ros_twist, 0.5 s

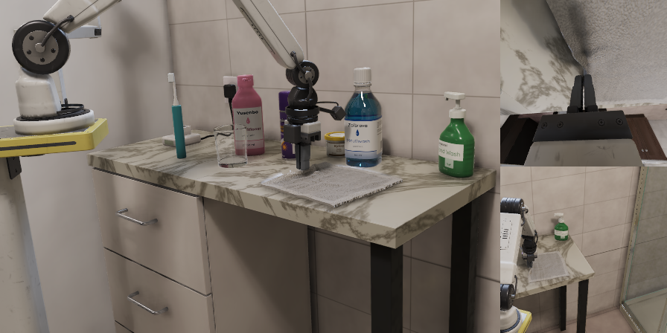R 573 103 884, -3 4 -100, 56 -83 -5, 2. Camera 386 -955 1165, 7 97 -25, 99 -9 -7

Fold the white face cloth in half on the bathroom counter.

twist: {linear: {x: 0.003, y: -0.007, z: 0.009}, angular: {x: 0.06, y: 0.04, z: 0.00}}
gripper: {position: 0.000}
